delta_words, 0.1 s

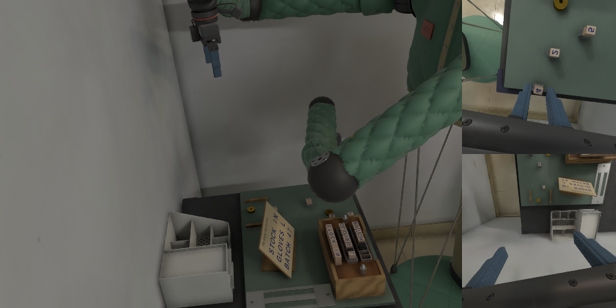R -107 434 1214, 0 100 0, 22 0 -98, 110. L 205 888 1324, -1 98 -22, -100 1 7, 25. Camera 961, -7 51 86, 99 13 0

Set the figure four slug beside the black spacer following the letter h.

R near 2 tipaway 0 L down 4 away 1 tipaway 0
